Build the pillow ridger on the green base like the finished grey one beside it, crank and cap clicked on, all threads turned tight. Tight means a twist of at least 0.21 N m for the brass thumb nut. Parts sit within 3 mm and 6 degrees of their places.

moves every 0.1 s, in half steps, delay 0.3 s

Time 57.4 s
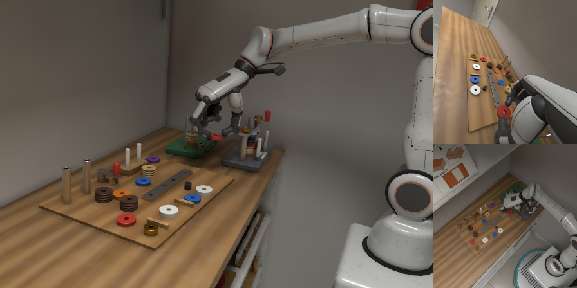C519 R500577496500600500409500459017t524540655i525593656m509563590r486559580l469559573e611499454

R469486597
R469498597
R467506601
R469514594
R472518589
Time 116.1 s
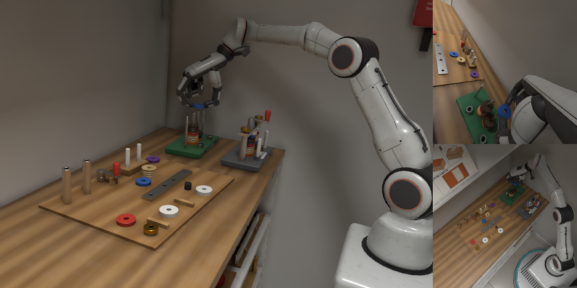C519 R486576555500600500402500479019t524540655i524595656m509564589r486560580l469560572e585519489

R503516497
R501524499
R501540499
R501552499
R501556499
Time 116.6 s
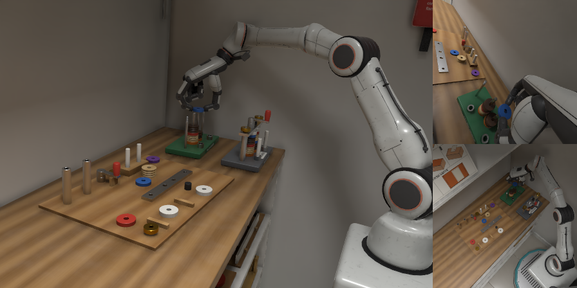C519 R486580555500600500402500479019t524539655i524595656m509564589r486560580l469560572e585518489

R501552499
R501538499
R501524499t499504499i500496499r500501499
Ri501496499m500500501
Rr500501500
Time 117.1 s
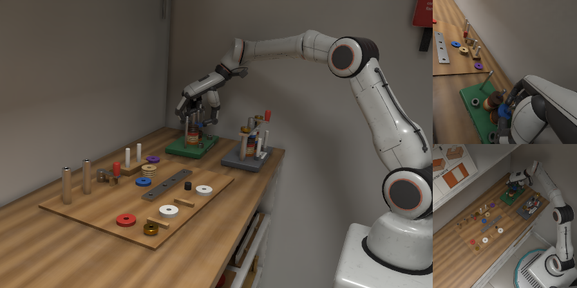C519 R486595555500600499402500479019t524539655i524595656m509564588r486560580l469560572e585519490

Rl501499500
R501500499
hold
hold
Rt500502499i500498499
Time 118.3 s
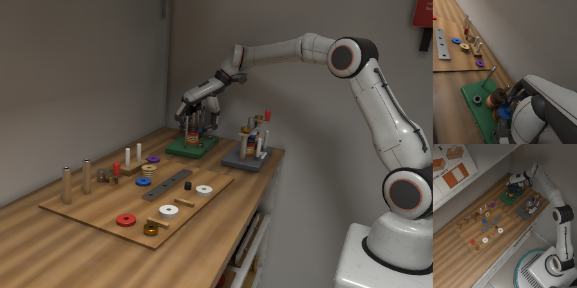C519 R486597555500600500402500479022t523537655i524597656m509564589r486561580l469559572e585519490

R497436487500502500500t500499500m500499502r500499502l500499502
R493456477500504500500m500499507r500500505l501497504
R489474464500514500500t500499500i499500500m500497511r500497508l501497507
R486486457500524500500t501499500m500498511r500499504l500499504
R484490452500532500500m500499508r500496506l500500502
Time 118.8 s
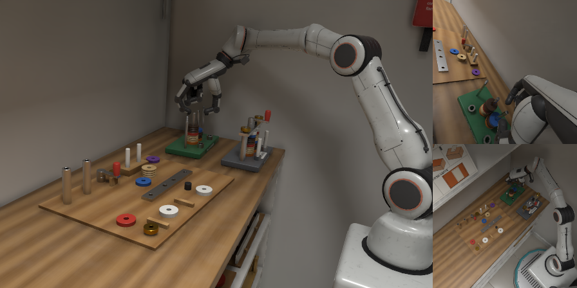C519 R486580554500600500402500480024t523536655i524599656m509564591r486560581l469558574e586517488

R485496449500536500500r500498505l501500502
R486498451503536500500m500501502l501500502
R486500454503536500500r500500503l500500502
R486500457501536501500r500501502l500500502
R487502458501538501500m500500501l500500502
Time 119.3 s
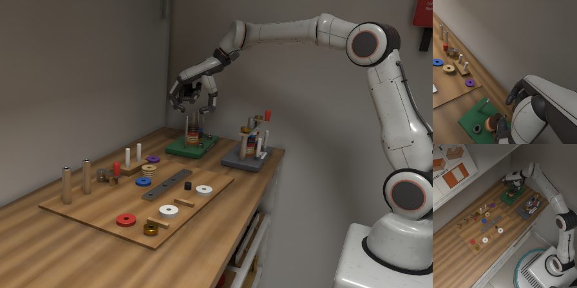C519 R481578540500600499401500511024t524535655i524599656m509562604r486557591l470556580e592508473

R488502460500538500500l501500503
R488502462501536499500
R488504462501536499500
R489504464503536500500l500499501
R489506464501538501500
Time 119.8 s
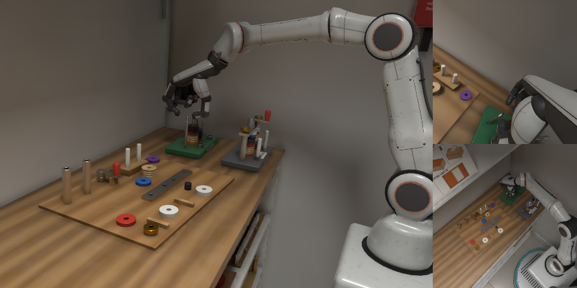C519 R478579530500600499409500542024t524534655i524599656m509562606r486557594l470556584e595504465

R489506464500538500500
R491504465501536499500
R489506464501538499500
R489508464500538500500
R489508467499536499500
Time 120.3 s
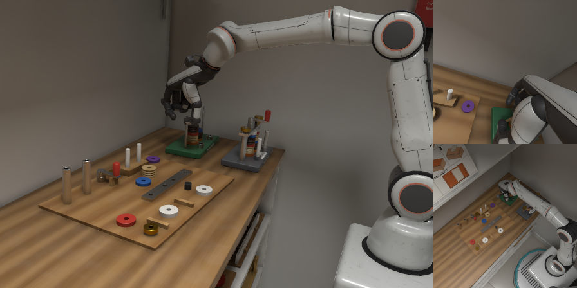C519 R474581520499600500430500571025t524534655i524599656m509562606r486557594l469555585e596503459

R489508467499536499500
R489508467499536499500
R491510465500536497500
R489510464500538497500
R489510464500538500500
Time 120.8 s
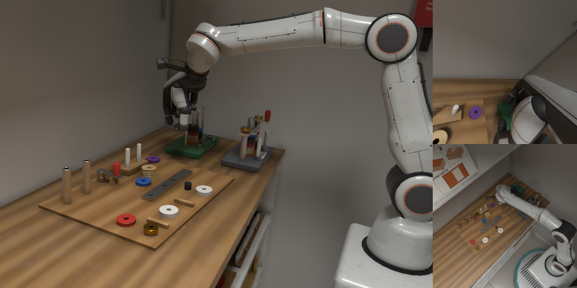C519 R471583511499600500459500591025t524534655i524599656m509562606r486557594l469555585e590505456

R491512465499536499500
R489512464499536499500
R488514462499538499500
R488516462499538499500
R487516461499538499500
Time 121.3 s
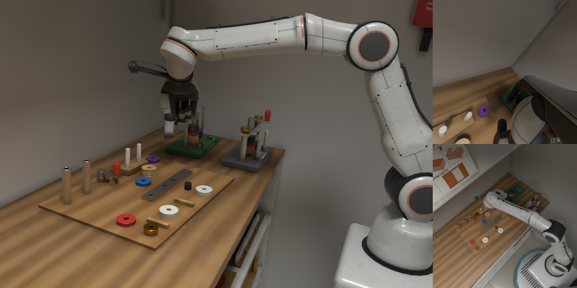C519 R467586500499600501497499600025t524534655i524599656m509562606r486557594l469555585e576511453

R487518458499536499500
R488520457497536497500
R487522455497536497500
R486524457499534499500
R487526458497526500500
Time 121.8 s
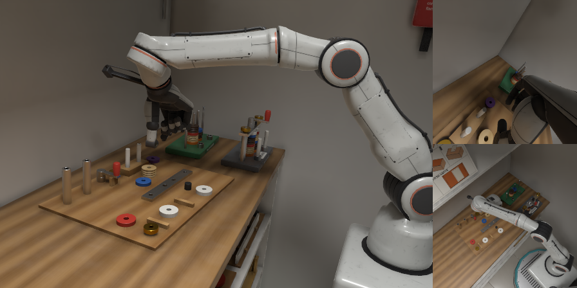C519 R463590490499600501529499596025t524534655i524599656m509562606r486557594l469555585e564519450

R491524465497516500500
R497518481
R499512490497502500500
R502506496
hold
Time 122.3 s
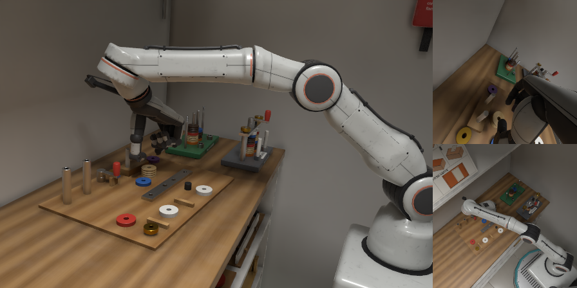C519 R460596480500600501551499586025t524534655i524599656m509562606r486557594l469555585e551532447

hold
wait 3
R504498504
hold
hold
hold
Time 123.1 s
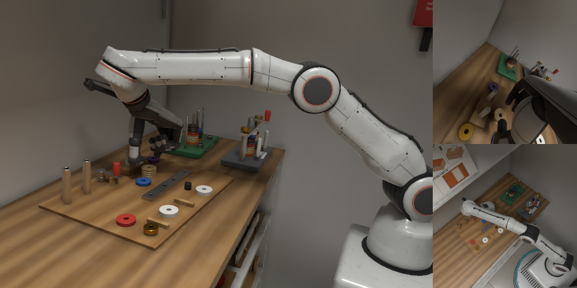C519 R459598479500600500552500586025t524534655i524599656m509562606r486557594l469555585e551533447

hold
R503498500
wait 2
R503508500
R503520497
R503530497
R501530499
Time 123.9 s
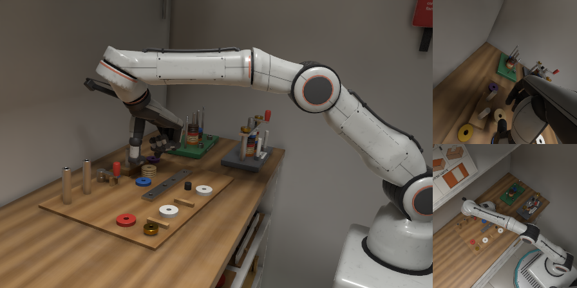C519 R460598479500600500552500586025t524534655i524599656m509562606r486557594l469555585e551533447

R501524501
R503514500
hold
hold
hold
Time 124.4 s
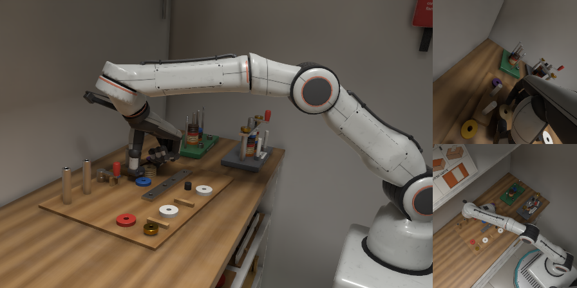C519 R459606479500600500552500586025t524534655i524599656m509562606r486557594l469555585e550534447

hold
Rt500504500i500497500
Rt501506500i501495500
Ri501495500
Rt500500499i500499500
Ri500498499m500500499l501500499
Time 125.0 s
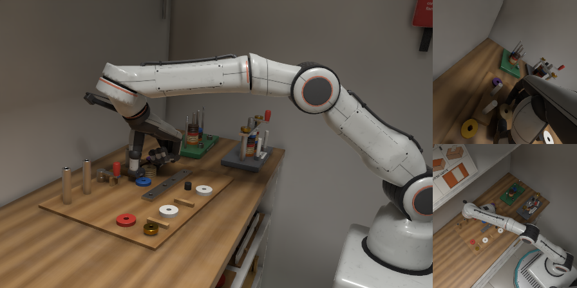C519 R460606478500600500552500586022t524536655i524597656m509562606r486557594l469555585e550534447

Rt500502498i501496498m500500496r500500496l501501497
R501496501t500505499i501495498m500499495l501501496
R503480503t500505499m500500495r500500496l501501496
R505460506500498500500t500506499i500495499m500500495r500500496l501501496
R509448516500488500500m500500496r500500496
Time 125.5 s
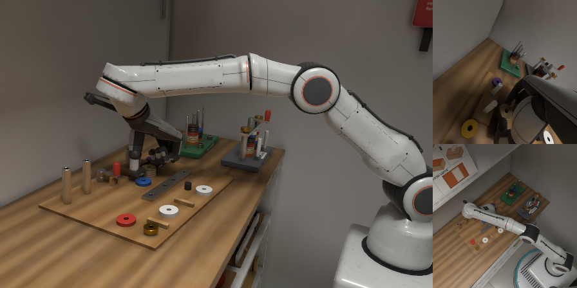C519 R460606478500600500552500586019t524538654i524594656m509562603r486558591l470556583e550534447

R511448525499476499500t501506499m500500496r500501496l500501497
R514450533500468500500i501494498m500500496r500501496l500501497
R515454538500464500500m500500496r499501496l500501497
R518458538500464500500m500500496r499501496l500501497
R518464538501464501500
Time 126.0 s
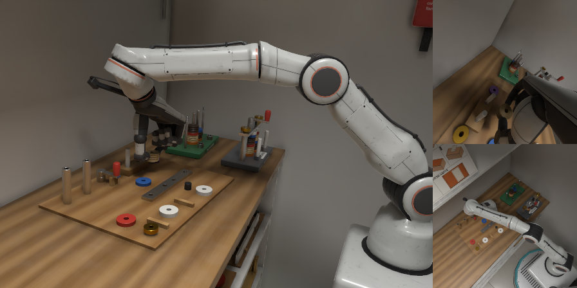C519 R461595483500600500540500592018t524539655i524594656m509562596r486558585l470557577e554529448

R515468538501464501500t501506498m500501497r500502498l500501498
R516470539500462503500
R516474536499462501500m500502498r500502498
R518474538501462501500
R515478538501464501500
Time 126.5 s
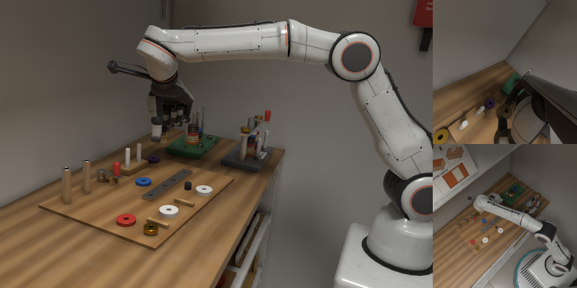C519 R464585493501600500506500600018t524539655i524594656m509562590r486560581l469559573e569516451

R516480536500464503500
R516480536500464503500
R516480536501464501500
R516482539500462500500
R516484539499462501500
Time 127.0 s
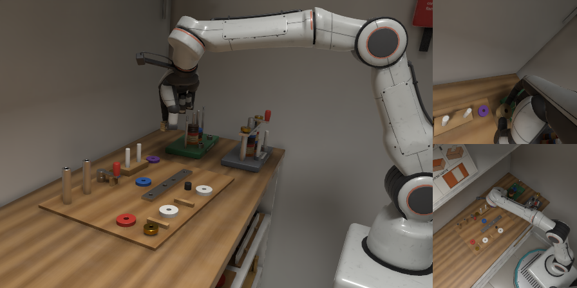C519 R468580503501600500470500595019t524539655i524594656m509564589r486561579l469559572e583507453

R515484538500464503500
R516486536500464503500
R516486536500464503500
R518486538499464501500
R516488539499464501500
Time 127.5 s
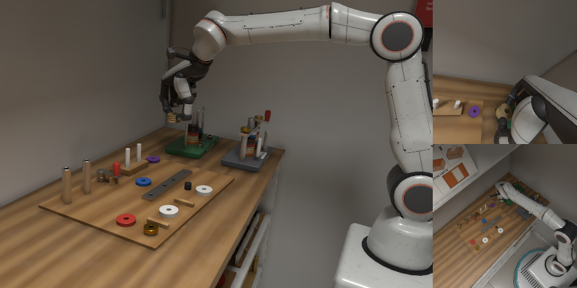C519 R472575514501600500435500576019t524539655i524594656m509564589r486561579l469559572e594503457

R515488541500462503500
R516490539500462503500
R516490539499464501500
R517490541499464501500
R517492544499464501500
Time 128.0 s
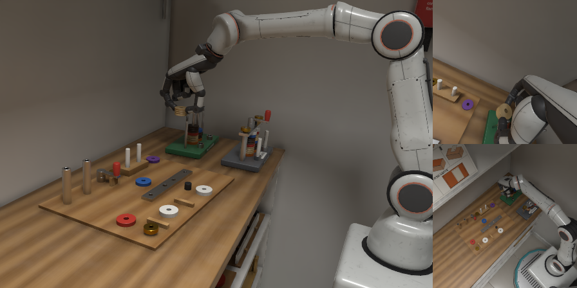C519 R476572525500600500412500548019t524539655i524594656m509564589r486561579l469559572e596503461

R519492545500462500500
R519496545500462500500
R518496548499464501500
R521496551497464500500
R522500555499464499500
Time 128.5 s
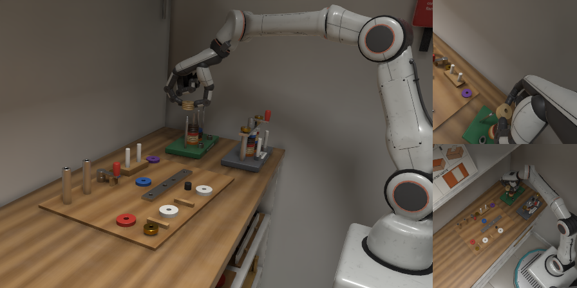C519 R479570536500600501402500518019t524539655i524594656m509564589r486561579l469559572e594506468

R522504555500466500500
R521508551500474500500
R517510544499484499500
R510510526499492499500
R506510510
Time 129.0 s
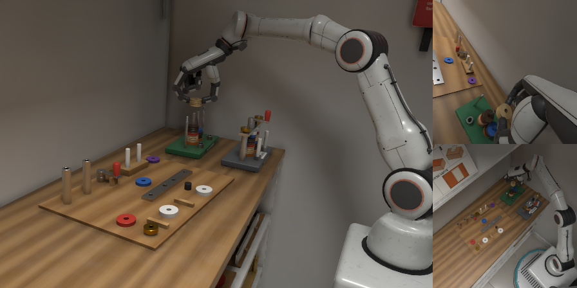C519 R484571551500600501401500484019t524539655i524594656m509564589r486561579l469559572e587514483

R504504502
hold
hold
hold
hold
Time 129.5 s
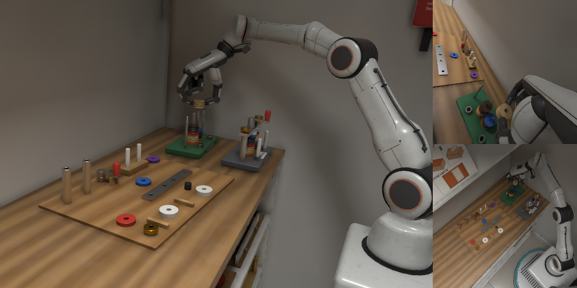C519 R486573556500600500402500479019t524539655i524594656m509564589r486561579l469559572e585519490

R500498497
R499498496
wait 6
R503506497
R504514496
R503516497
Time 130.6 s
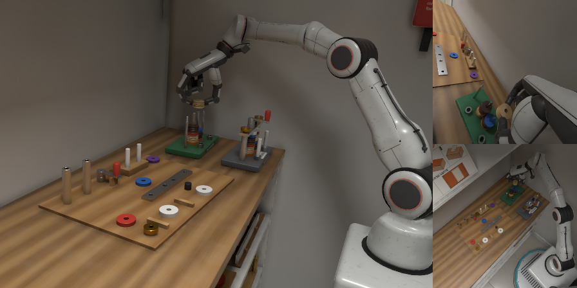C519 R486573556500600500402500479019t524539655i524594656m509564589r486561579l469559572e584519490

R501516499
R501526499
R501538499
R501552499
R501558499
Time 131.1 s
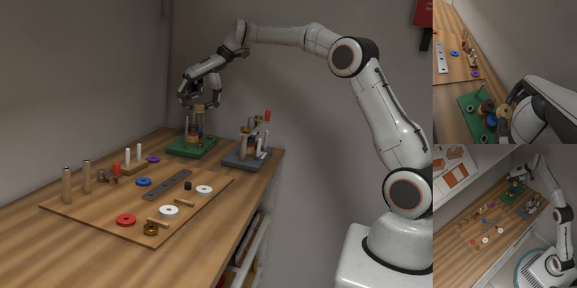C519 R486579555500600500402500479019t524539655i524594656m509564589r486561579l469559572e585519489

R501548499
R501528499
R501512499
hold
hold
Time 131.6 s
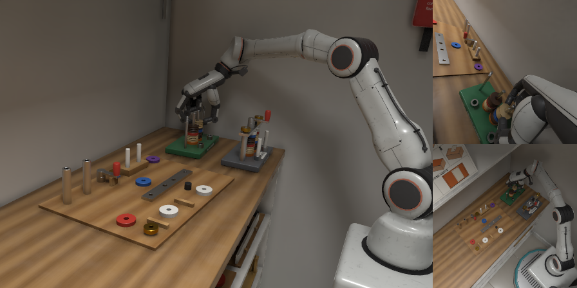C519 R486592555500600500402500479019t524539655i524594656m509564589r486561579l469559572e585519490

R501500499t501504499i501495499
Rt500501500i500498500
R501502499t500499500i500501500
R501498499t500499500
R501482499t500498500i500502500
R501460499t500498500i500502500
R503444497t499497500i499503500
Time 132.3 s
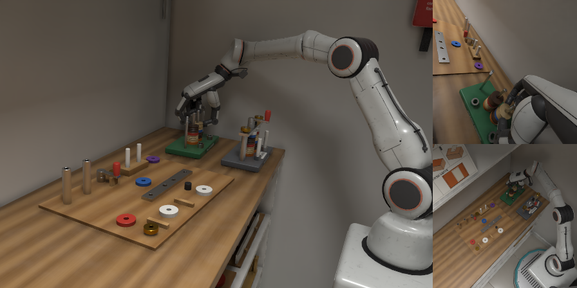C519 R486592555500600500402500479021t524537655i524595656m509564589r486561579l469559572e585519489

R499442493500502500500t499498500m500499504r500499502l500499502
R493452471500508500500m500499508r500496505l500499504
R485468447500514500500m500499508r500497508l500498505
R479482428500524500500m500500509r500499505l501497508
R478494424500532500500m500499508r500500503l501498506
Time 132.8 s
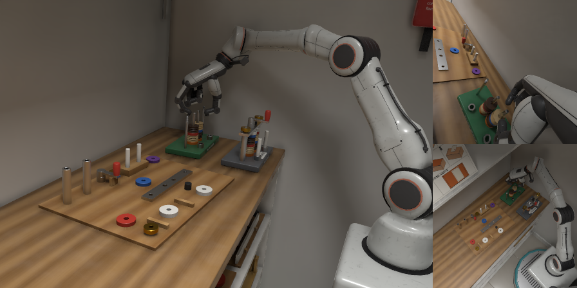C519 R486581554500600500402500480025t523534655i524598657m509563591r486560581l469559574e585518489

R481500424501536501500m500499507r500500503l500501504
R481502431501536501500l501500503
R483502435501536501500r500500503
R485506441503536500500r500500503
R485506444501536499500r500500503
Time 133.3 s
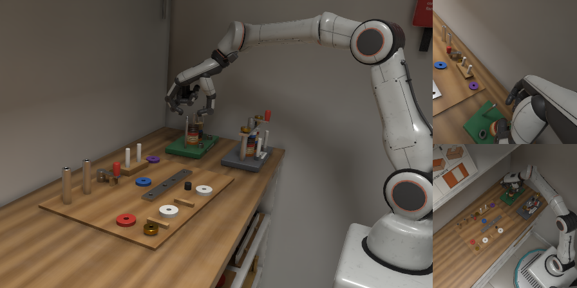C519 R480579533500600499401500511025t523534655i524599657m509562605r486557589l469557583e593506470

R483506445500536500500r500500503
R485508447500536500500
R486510445500536500500
R486510445500538500500
R486510448501536499500
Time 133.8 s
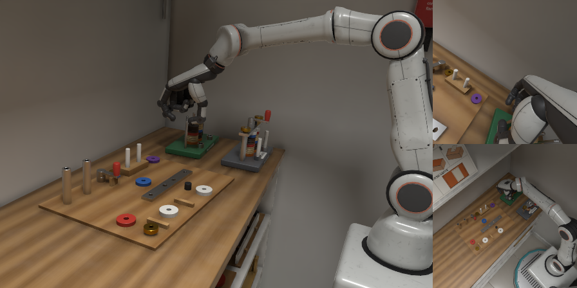C519 R475581519500600500409500542025t523534655i524599657m509562605r486557593l470556584e597503461

R485510449500536500500
R486512448500538500500
R486512448501538499500
R485514447501536499500
R485516447500536500500
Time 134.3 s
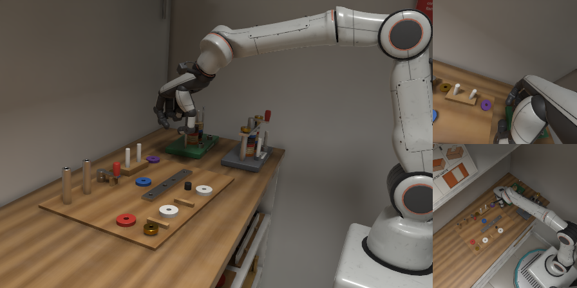C519 R471584505500600499429500571025t523534655i524599657m509562605r486557594l470556584e596503455

R486516448500536500500
R485518447499536499500
R484520442499538499500
R484520442499538499500
R482524438499536499500
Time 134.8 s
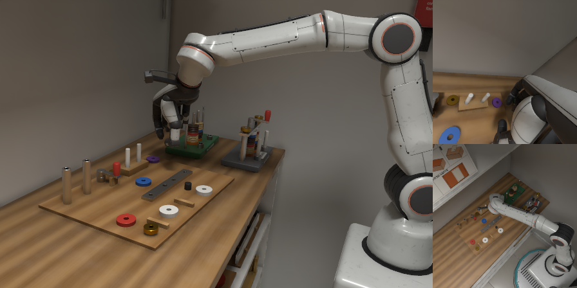C519 R467588490499600500458499591025t523534655i524599657m509562605r486557594l470556584e588505451

R481528434499534499500
R483532432499532499500
R486530443499524499500
R488528457499514499500
R494520476
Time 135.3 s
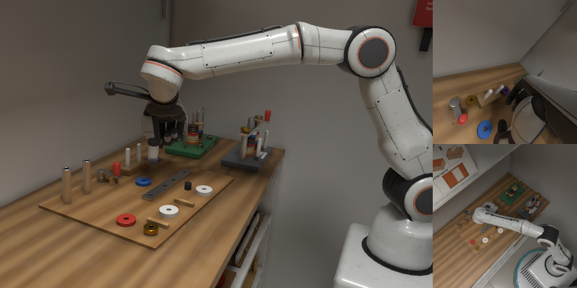C519 R461595473499600500492499600025t523534655i524599657m509562605r486557594l470556584e573513445

R498514489
hold
R503500500
hold
hold
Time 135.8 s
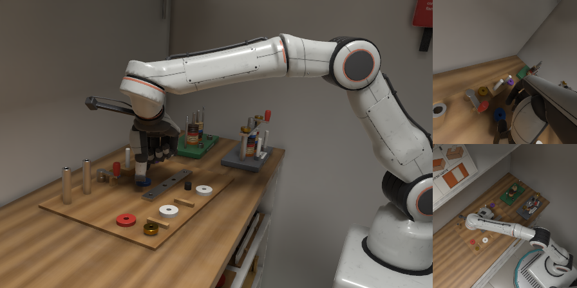C519 R459601464500600500502500600025t523534655i524599657m509562605r486557594l470556584e565519441

hold
R501498501500502500500
hold
R503498500
hold
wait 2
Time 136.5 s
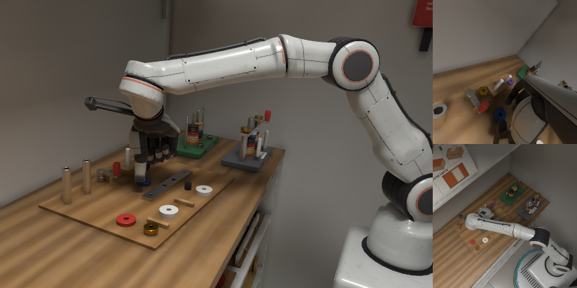C519 R459601464500600500502500600025t523534655i524599657m509562605r486557594l470556584e565519441

hold
hold
R504498504
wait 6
R500508500
R500518500
R501526499
